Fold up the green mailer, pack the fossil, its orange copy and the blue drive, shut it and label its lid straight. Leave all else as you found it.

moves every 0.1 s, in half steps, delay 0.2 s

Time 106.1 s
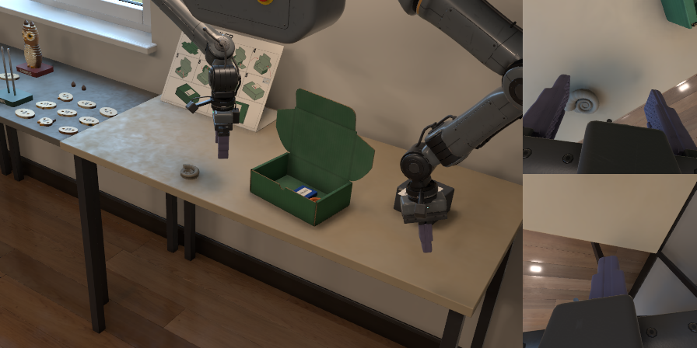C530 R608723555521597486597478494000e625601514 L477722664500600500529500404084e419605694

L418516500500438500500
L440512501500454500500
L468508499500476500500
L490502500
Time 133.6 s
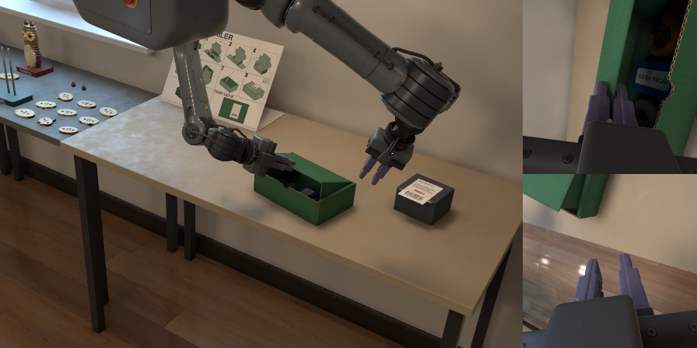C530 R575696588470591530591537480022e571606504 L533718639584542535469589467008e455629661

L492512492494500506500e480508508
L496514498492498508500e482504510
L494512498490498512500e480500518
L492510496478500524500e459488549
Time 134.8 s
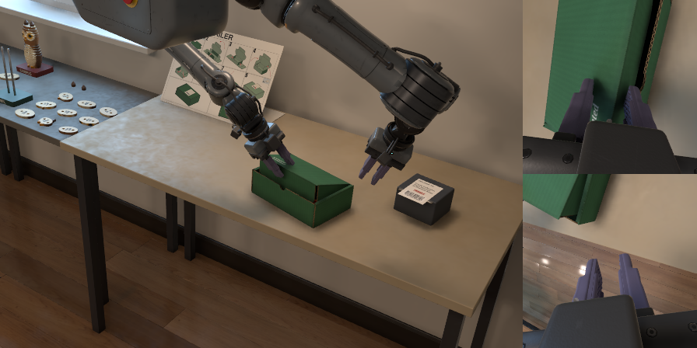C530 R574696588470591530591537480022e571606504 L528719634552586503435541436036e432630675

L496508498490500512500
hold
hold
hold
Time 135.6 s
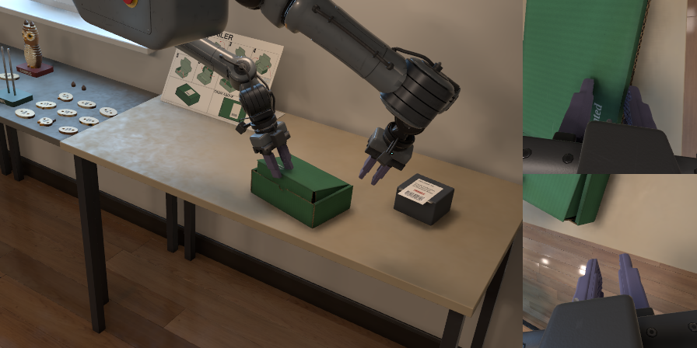C530 R574696588470591530591537480022e571606504 L527721633537592488430519431036e436630673

L490516488484500516500
L496520496486500516500
L502520500492500510500
L500518500
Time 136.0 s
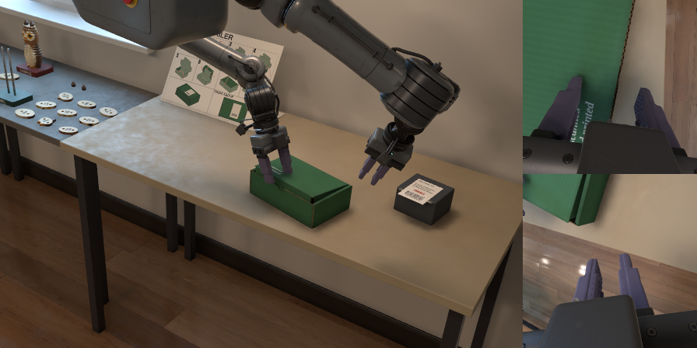C530 R574696588470591530591537480022e571606504 L524724631526594477429502430064e441631670

L500518500
L500516500
L500510500
hold
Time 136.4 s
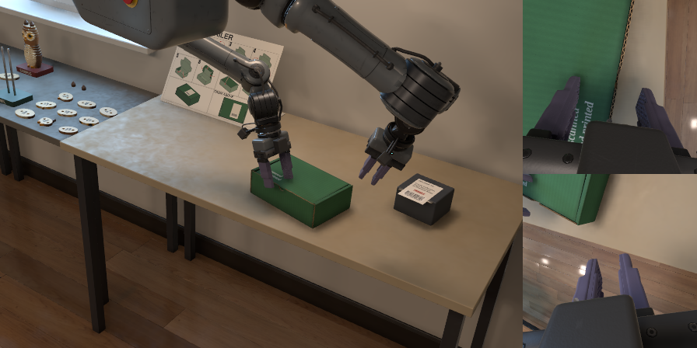C530 R574696588470591530591537480022e571606504 L525727631524594476429501430064e442631668

L500508500498500502500
R500500500
hold
hold
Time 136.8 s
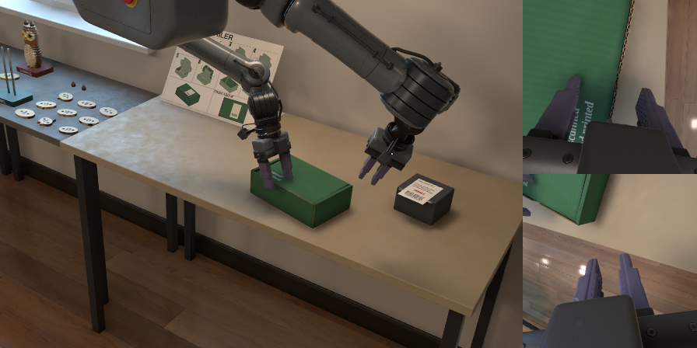C530 R574696588470591530591537480022e571606504 L525727631524594476429501430064e442631668

R504508500502488484512 L492476502500498502500
R510516502505476468500 L480448506500496502500
R512524506505466456500 L442444517504486506500
R518528508507458446500 L400460526508474510500
R516532508507454442500 L373478530510470512500
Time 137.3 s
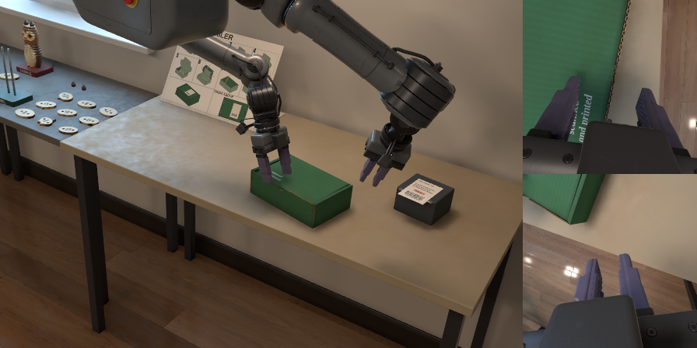C530 R576699589481594529597522493022e570606503 L521720632524594478431500428064e435630673

R518530508507452438500 L365490534510468514500
R520528510509450436500 L365492536510466514500e398482524
R518528512509450436500 L363492533510466512500e400474522
R514526512507454438500 L363494533512466512500
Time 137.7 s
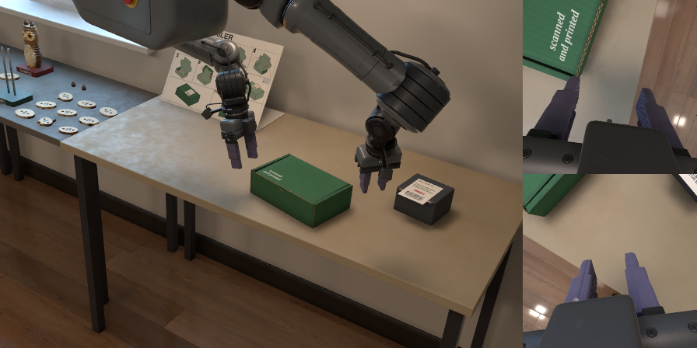C530 R580706591517592534590472533034e568607499 L490715640518598491453501412064e412628679

R514522510507458444500 L363494533512466514500
R514516506507466454500 L365492534510466514500
R510510506507474464500 L363492533510468514500
R504506504504484478500 L363492533512468514500
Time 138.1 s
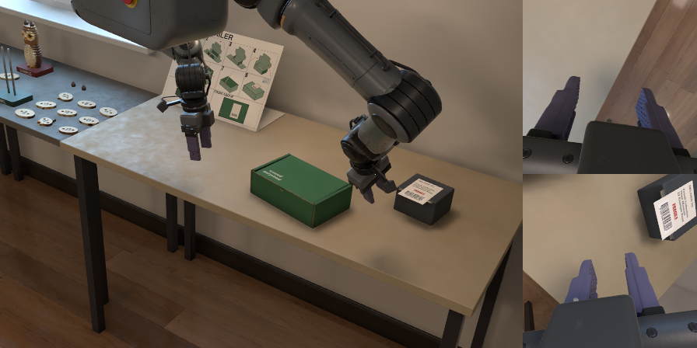C530 R583711593537581546561441553034e564611497 L463714646510600502474504404064e389621682

L363494533512466514500
L365494532512466512500
L365492532512468512500
L367492532510468514500
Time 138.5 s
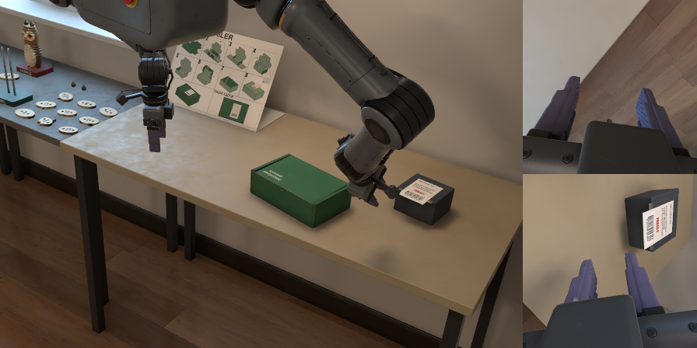C530 R584711594543574552547433557034e563612497 L433712654498599511499511401064e371607682

L377492530510470512500
L398492524508476510500
L422494517506482508500
L460498509504490504500
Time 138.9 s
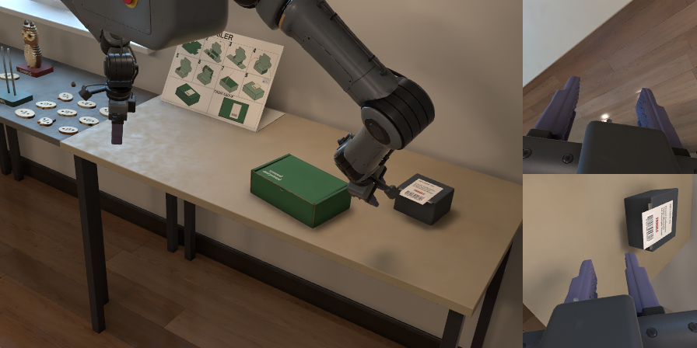C530 R584712594543574552547433557034e563612497 L404710660485597517521520404064e360592681

hold
hold
hold
L500500500 B502499500
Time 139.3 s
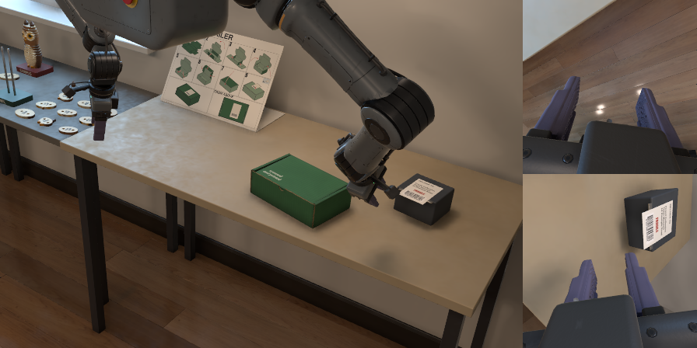C530 R584712594543574552547433557034e563612497 L397710662481597518526523406064e358589681

B510498498
B524495494
B538492491
R508498504 B545491490
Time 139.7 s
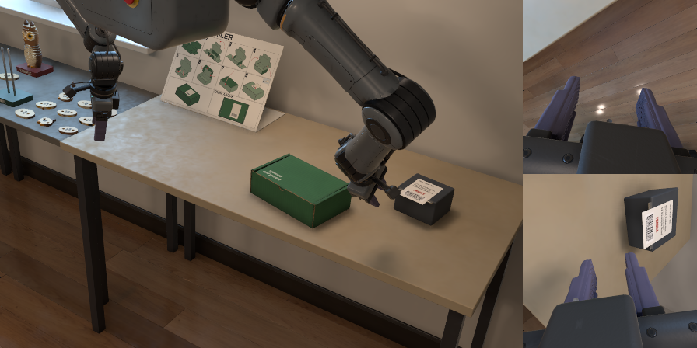C530 R586712594543574552548433557034e566612499 L399710663481597518525523406064e363589685

B544491490
B534493492
B518496495
hold
